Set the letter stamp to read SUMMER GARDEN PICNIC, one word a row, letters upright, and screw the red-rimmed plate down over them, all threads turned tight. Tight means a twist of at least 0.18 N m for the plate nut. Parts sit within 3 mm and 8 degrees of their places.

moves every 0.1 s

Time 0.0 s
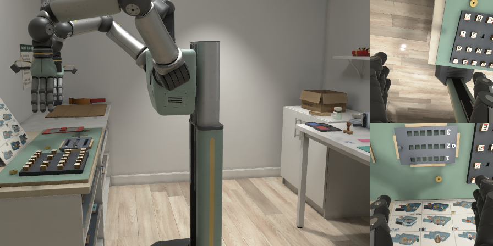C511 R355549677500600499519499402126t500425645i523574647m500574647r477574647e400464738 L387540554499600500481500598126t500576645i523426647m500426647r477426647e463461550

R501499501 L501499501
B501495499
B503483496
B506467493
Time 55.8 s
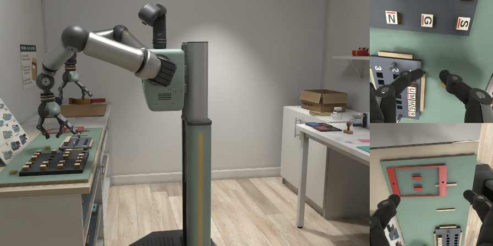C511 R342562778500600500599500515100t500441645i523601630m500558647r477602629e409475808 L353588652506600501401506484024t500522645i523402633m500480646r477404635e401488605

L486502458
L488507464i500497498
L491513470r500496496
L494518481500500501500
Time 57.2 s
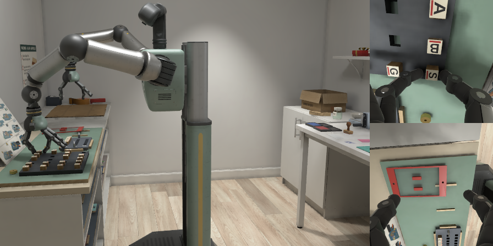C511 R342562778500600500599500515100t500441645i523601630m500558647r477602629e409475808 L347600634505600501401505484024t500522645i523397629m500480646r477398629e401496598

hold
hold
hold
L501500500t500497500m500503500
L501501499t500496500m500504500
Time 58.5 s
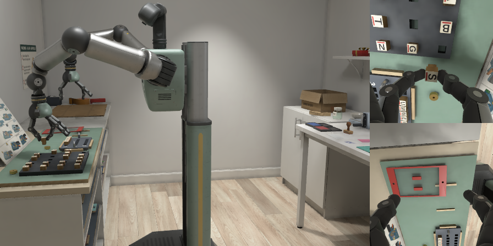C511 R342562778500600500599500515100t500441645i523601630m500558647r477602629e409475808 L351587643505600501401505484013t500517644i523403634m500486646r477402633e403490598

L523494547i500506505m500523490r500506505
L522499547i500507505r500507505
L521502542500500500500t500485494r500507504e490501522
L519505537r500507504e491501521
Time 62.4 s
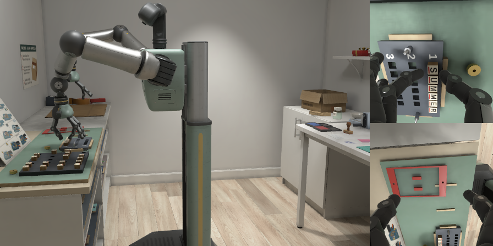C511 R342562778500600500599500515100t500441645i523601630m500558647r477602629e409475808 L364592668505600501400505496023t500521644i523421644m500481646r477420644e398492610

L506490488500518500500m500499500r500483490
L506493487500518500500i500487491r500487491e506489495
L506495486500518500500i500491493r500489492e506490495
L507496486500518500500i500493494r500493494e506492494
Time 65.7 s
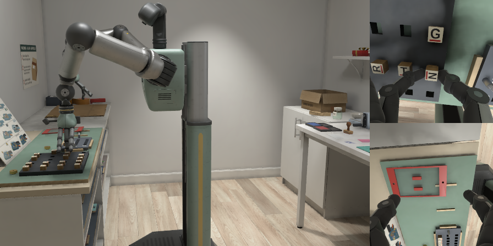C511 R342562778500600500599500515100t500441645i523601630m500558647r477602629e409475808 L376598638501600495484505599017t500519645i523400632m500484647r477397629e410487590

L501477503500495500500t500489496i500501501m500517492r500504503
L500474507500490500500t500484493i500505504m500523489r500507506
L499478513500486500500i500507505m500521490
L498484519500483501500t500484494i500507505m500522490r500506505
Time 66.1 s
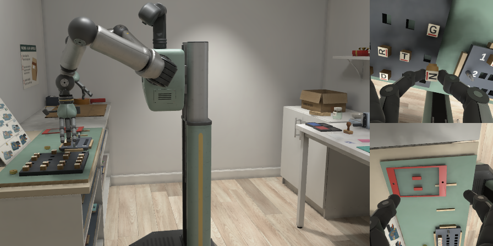C511 R342562778500600500599500515100t500441645i523601630m500558647r477602629e409474808 L376588643502600495468505595013t500517644i523406636m500486646r477403634e411482591

L498491523500482500500i500507505r500506505
L498494524500481500500i500507504r500506505e489499520
L497497524500481500500i500507504
L498498525500481501500
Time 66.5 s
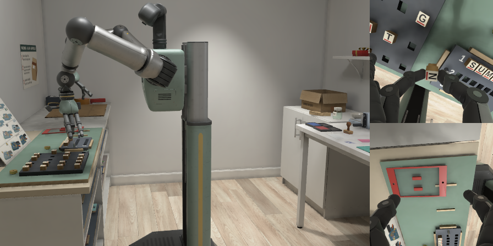C511 R342562778500600500599500515100t500441645i523601630m500558647r477602629e409475808 L374586653503600496443505582013t500517644i523414641m500486646r477411640e407481598

L498499525500481500500i500505503r500501501
L498500525500481500500i500505503
L498500525500482501500
L498499524500482501500
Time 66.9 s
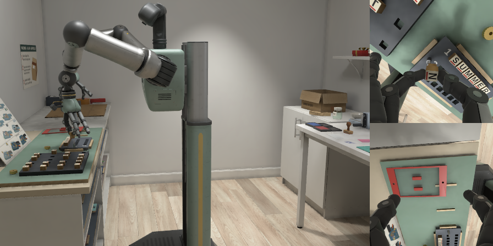C511 R342562778500600500599500515100t500441645i523601630m500558647r477602629e409475808 L373586665504600497422505563013t500517644i523419644m500486646r477411640e402484606

L498499524500481500500
L498500525500481500500
L498500525500481501500
L498499525500481501500
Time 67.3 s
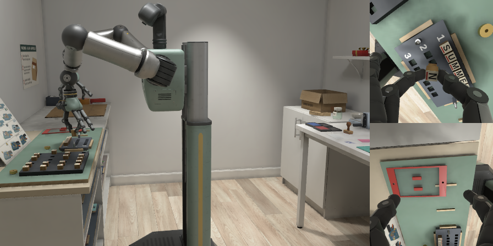C511 R342562778500600500599500515100t500441645i523601630m500558647r477602629e409475808 L372586676504600498408505538013t500517644i523420645m500486646r477411640e398487614

L498499524500481501500
L498500524501482500500
L498500524501482500500e494505521
L498500525500481500500e496499525
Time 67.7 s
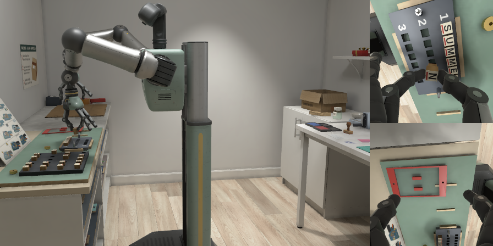C511 R342562778500600500599500515100t500441645i523601630m500558647r477602629e409475808 L371586687505600500401505511013t500517644i523420645m500486646r477411640e395489622

L499502524500481501500e498496526
L499506523500482501500
L499511519500486501500
L499515515501490500500
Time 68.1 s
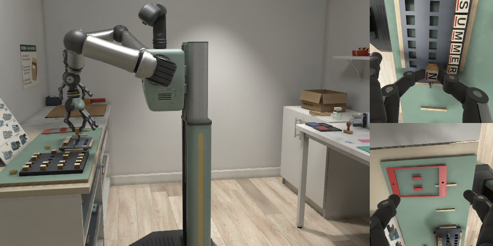C511 R342562778500600500599500515100t500441645i523601630m500558647r477602629e409475808 L370590697505600500401505487013t500517644i523420645m500486646r477411640e394490632

L500516508501495500500
L501513502
L501507499
hold
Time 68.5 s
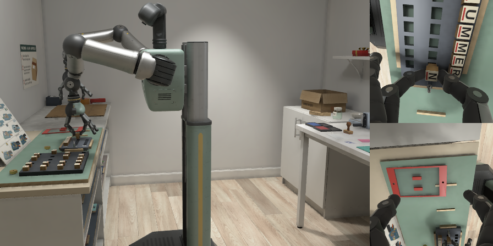C511 R342562778500600500599500515100t500441645i523601630m500558647r477602629e409475808 L369595698505600501401505484013t500517644i523420645m500486646r477411640e393495634

hold
hold
L502500500
L502501500501500500500
L502502500
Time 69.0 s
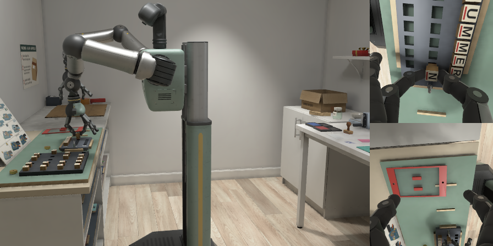C511 R342562778500600500599500515100t500441645i523601630m500558647r477602629e409475808 L370595698505600502401505484013t500517644i523420645m500486646r477411640e392495634

L502502500
L502503500501500501500
L501503500
L501503499
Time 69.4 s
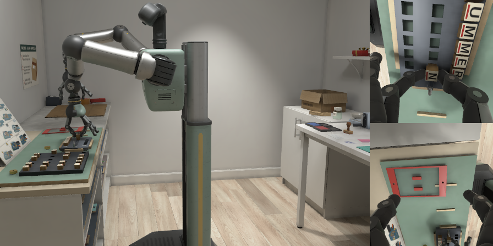C511 R342562778500600500599500515100t500441645i523601630m500558647r477602629e409475808 L370597699504600503401505484013t500517644i523420645m500486646r477411640e392496633

L501503499
L501504499
L501504499
L501504499
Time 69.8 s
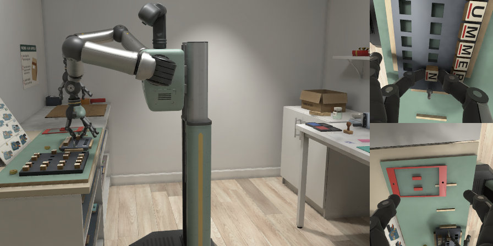C511 R342562778500600500599500515100t500441645i523601630m500558647r477602629e409475808 L370599698504600503401505484013t500517644i523420645m500486646r477411640e392497633

L501503499
L501502499
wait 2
Lt500492497m500512496
L502499499t500499500m500501500
Lt500501500m500499500
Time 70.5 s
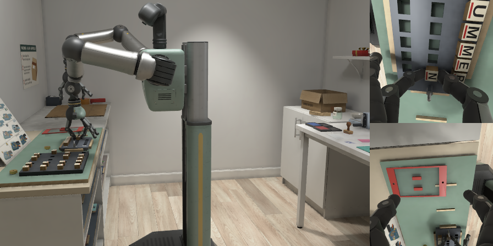C511 R342562778500600500599500515100t500441645i523601630m500558647r477602629e409475808 L370600698504600503401505484015t500517645i523420645m500485647r477411640e392498633

L501499499
Lt500501499m500500499
L501497500t500501500m500500499
L501489500t500504500m500497500
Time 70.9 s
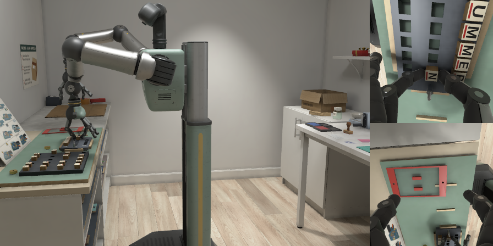C511 R342562778500600500599500515100t500441645i523601630m500558647r477602629e409475808 L370599699504600503401505484018t500519645i523420645m500483646r477411640e392498633

L502482497500501500500m500497500
L505477488500507500500i500499499r500499499
L507477478500513500500t500501500i500488493r500493495
L510483468500517499500i500487492m500499500r500492494
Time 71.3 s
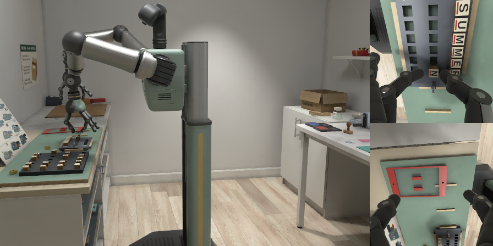C511 R342562778500600500599500515100t500441645i523601630m500558647r477602629e409475808 L372590692504600502400504497024t500522645i523414641m500481646r477408638e394491628

L512491462500518499500i500487491r500492493
L512497460500519500500i500489492r500495496e510488471
L513499461499519500500i500490492r500492493
L513499462499519500500
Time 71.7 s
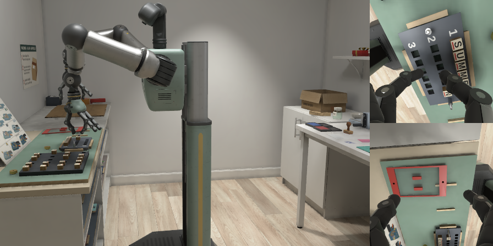C511 R342562778500600500599500515100t500441645i523601630m500558647r477602629e409474808 L377589676505600500403505525024t500522645i523400632m500480646r477401633e398486615

L513499461500519499500r500496496
L513499461500518499500i500498498r500497497
L513499461500518500500r500497497
L512499461500518500500r500497498
